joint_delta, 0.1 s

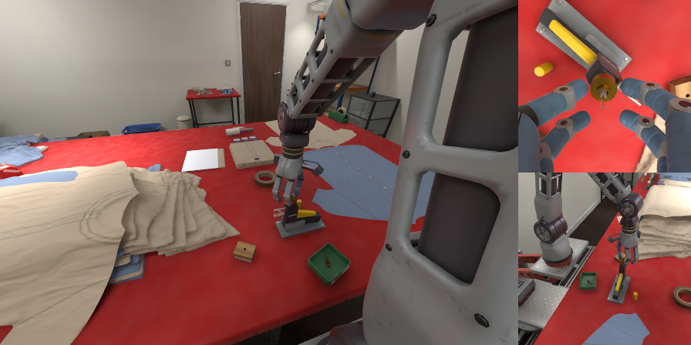R joints 6 10 124 -1 47 -136, 713 -46 148, 0 -1 -100, -65 76 0, 31, tips 18 -23 146, 18 24 147, -18 23 146, -18 -23 146. Torso joints 336. Base. Camera 321 165 527, 80 -23 -55, -28 -96 0

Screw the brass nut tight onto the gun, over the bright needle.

R494490513500494222501t500500501i500500500m500500500r500500500 B500500500
